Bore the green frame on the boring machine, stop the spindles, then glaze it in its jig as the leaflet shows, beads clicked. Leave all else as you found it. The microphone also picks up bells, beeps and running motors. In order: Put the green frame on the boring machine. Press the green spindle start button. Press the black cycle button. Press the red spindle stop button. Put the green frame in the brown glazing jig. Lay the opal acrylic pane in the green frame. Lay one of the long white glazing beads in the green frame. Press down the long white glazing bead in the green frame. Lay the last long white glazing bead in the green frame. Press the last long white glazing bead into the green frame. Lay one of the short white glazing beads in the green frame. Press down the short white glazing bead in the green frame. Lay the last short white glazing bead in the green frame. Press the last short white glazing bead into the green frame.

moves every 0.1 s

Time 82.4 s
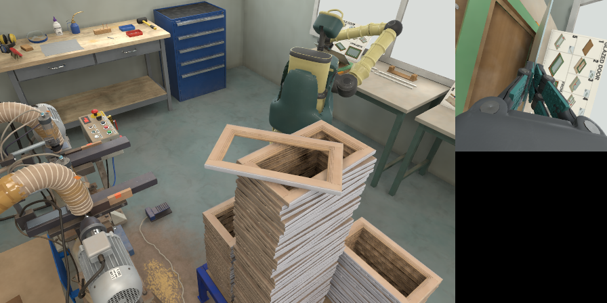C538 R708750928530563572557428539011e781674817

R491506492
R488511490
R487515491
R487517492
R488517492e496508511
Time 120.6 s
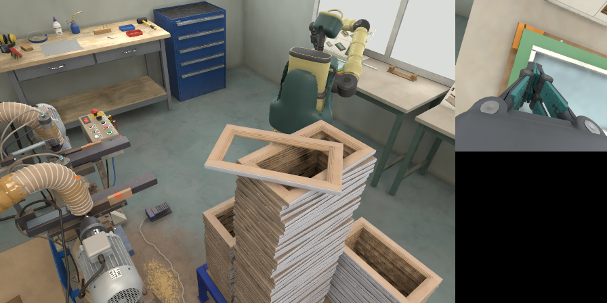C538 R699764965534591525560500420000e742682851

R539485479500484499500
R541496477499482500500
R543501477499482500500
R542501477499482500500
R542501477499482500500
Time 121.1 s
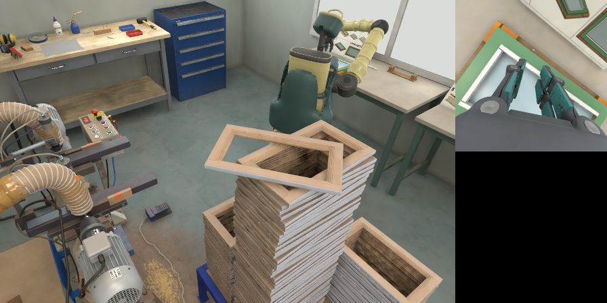C538 R722760953525590535583499444030e769679833

R542501477500482500500
R542501477500482499500
R542501476499482499500e544516462
R543502477499482499500
R544503477499482500500
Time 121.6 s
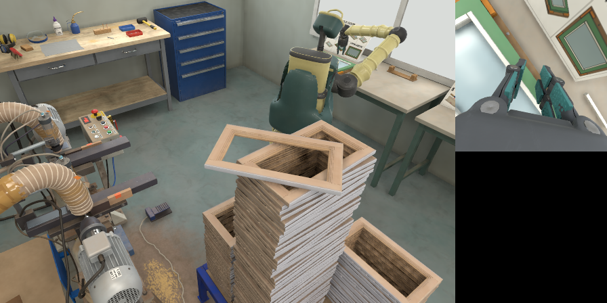C538 R745761940513590542597497476030e793686812

R541501477499482500500
R541500476500482500500
R542502476500482500500
R543503477499482499500
R542502477499482499500
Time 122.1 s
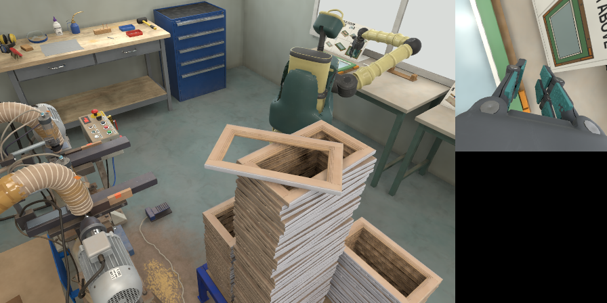C538 R769762927499590543599496510030e810697789

R541500477500482499500
R542501476500482500500
R542502477499482500500
R541502477499482499500
R538501478500483499500
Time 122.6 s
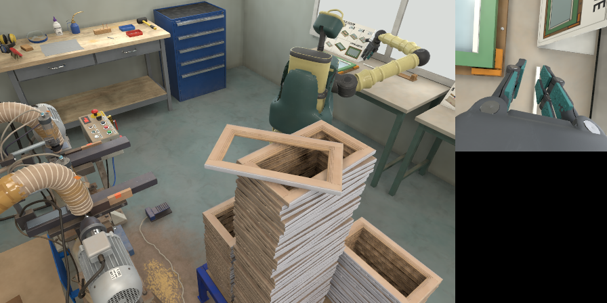C538 R789762915487590541591495540030e820709772

R531500482500486500500e508517484
R523501487499490500500e505512491
R512501494499495499500e502505496
hold
R499499500
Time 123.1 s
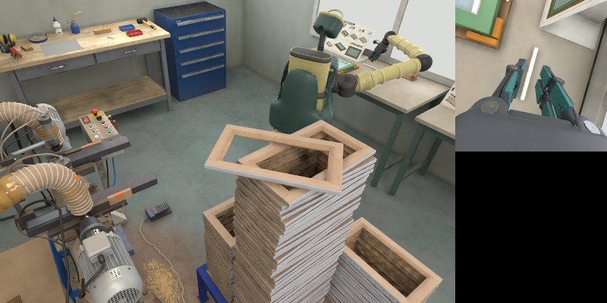C538 R802762908480591537582495557030e822714766

R499499500500500500500
R500500500
hold
hold
hold
R499499501
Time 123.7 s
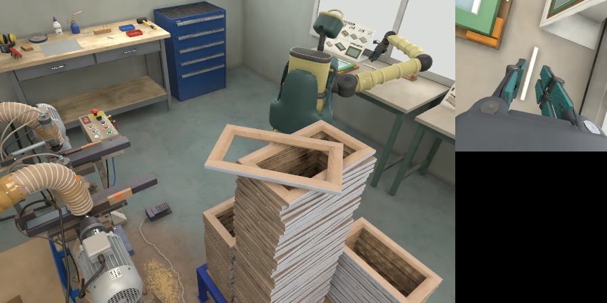C538 R802762908480591537582495557030e822714766

R498499501
hold
hold
hold
R499510504499500501503
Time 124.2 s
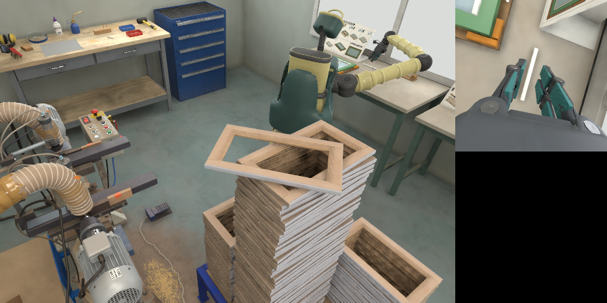C538 R802763908480591537582495557030e822714766

R498520508498501503500
R499525509498501503496
R499523507499500502500
R497520505499500501500
R497516504
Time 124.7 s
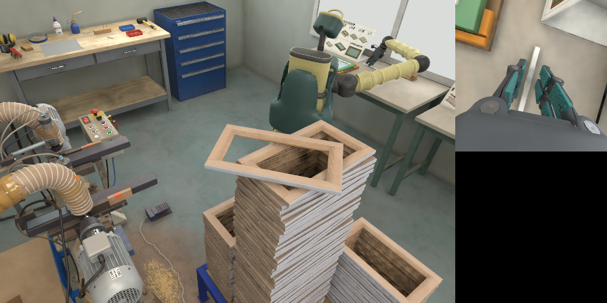C538 R801775912476591535583500556028e823718771

R498510502
hold
hold
hold
R499500500500500500472
hold
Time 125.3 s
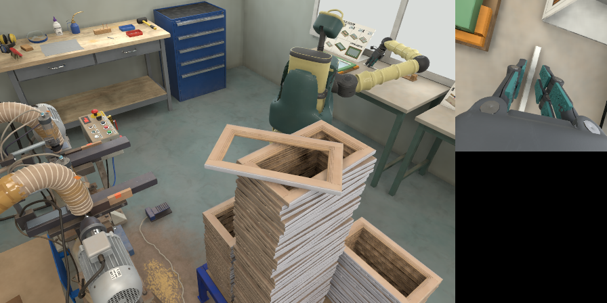C538 R801777913476591535583500556027e823719772

hold
hold
hold
hold
R499497500
R498487500
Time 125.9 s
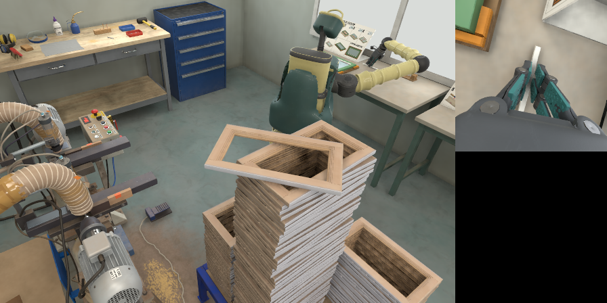C538 R801776913476591535583500556010e823719772

R495474499
R489462498500503500500
R484459497499507500500
R480471496499511500500
R478487496499515500500
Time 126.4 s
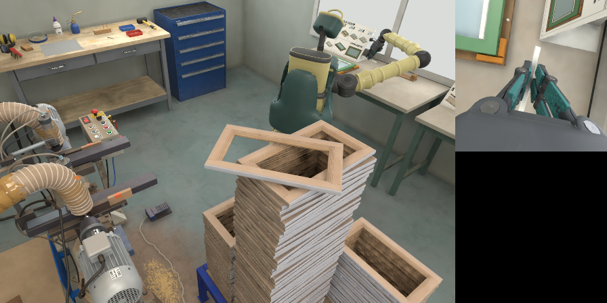C538 R793759911481591537589500545010e821710770

R478497496498517501500
R477500496498518501500
R477500496499518500500
R477500495499518500500e495487502
R478500495498517500500
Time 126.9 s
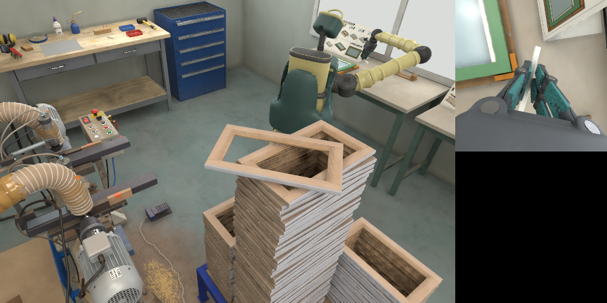C538 R782759909492592539599502515010e818702770

R478501496498517500500
R477500496498518500500
R477499495498518500500
R478500495498517501500
R478501495498517501500
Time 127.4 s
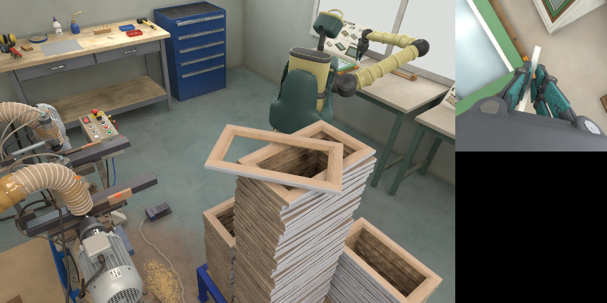C538 R769760906505593536598503478010e813692774

R478500495498518500500
R477499495498518500500
R478500496498518500500
R478501496499517500500
R477501495499518500500
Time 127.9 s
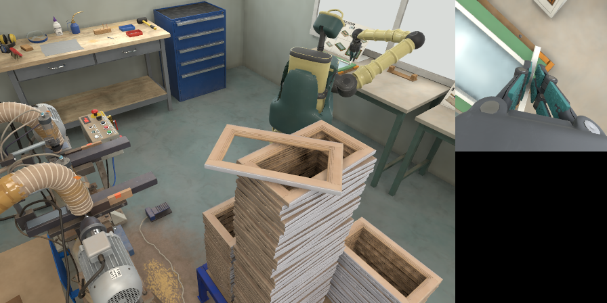C538 R757760903516594530585502447010e805682782

R477499494498518500500
R477500495498517501500
R478501495498517501500
R478500495498518500500e483488518
R479500496498517500500e483489518
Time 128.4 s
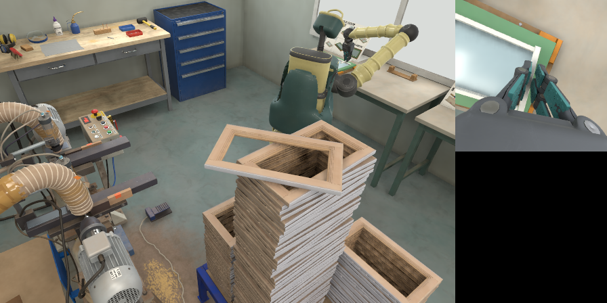C538 R744761900524595520562501421010e796674791

R483500497499513500500e485490514
R488500497499509500500
R493500498499505500500
hold
hold
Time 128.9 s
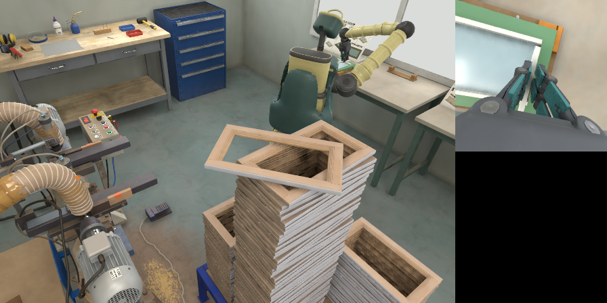C538 R740761899526595515552499415010e791670796

hold
R503508503
R506517505
R505519504
R503515500
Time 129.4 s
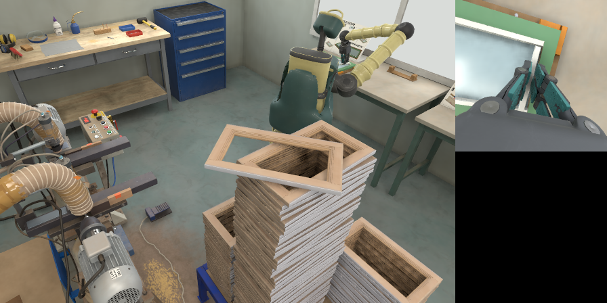C538 R742767901526595515552499415010e792673798

R503508497501500500500
R504502496
R505499498
R504500501
R503501501501501498500
